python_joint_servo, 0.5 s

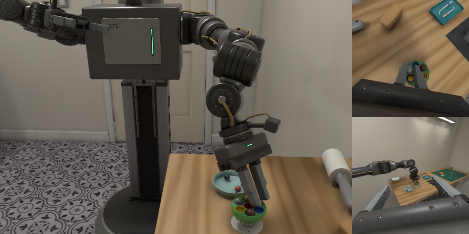R joints 125 49 -112 144 0 -30 -83, 442 -46 360, 50 86 -7, 85 -47 25, 110. L joints 87 21 -75 39 -76 -38 -41, 771 380 64, 41 34 -85, 64 -77 0, 18. Torso joints 675. Camera 1322 260 474, -92 -8 -39, -8 100 -2
right.servo_j([2.174, 0.854, -1.957, 2.511, 0.003, -0.521, -1.443])
right.gripper.move(0.110)
left.servo_j([1.526, 0.373, -1.316, 0.680, -1.321, -0.661, -0.723])
left.gripper.move(0.018)
torso.move(0.675)

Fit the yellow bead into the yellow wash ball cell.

right.servo_j([2.174, 0.855, -1.957, 2.512, 0.003, -0.522, -1.443])
left.servo_j([1.537, 0.373, -1.314, 0.687, -1.338, -0.664, -0.717])
